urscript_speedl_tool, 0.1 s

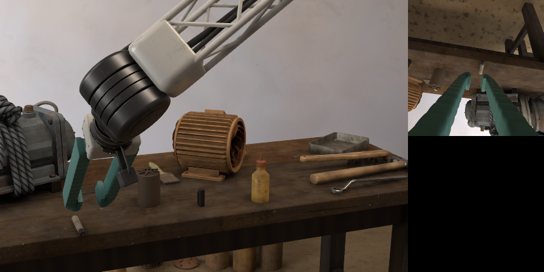R -225 395 1028, -29 62 73, -93 0 -38, 30. Camera 484, 0 26 97, 100 1 0

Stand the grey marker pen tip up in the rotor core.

speedl(in_tool([0.056, 0.033, 0.034, 0.00, -0.37, -0.07]), a=5)
rq_move(214)
